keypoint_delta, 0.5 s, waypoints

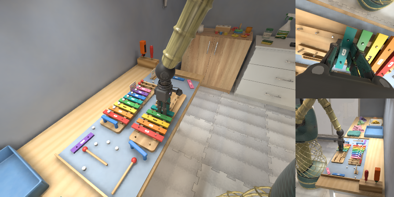R 63 518 524, 0 100 0, -52 0 -86, 25. Base. Camera 581, -3 64 77, 100 5 0

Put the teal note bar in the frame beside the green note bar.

R500502500508500513492500488
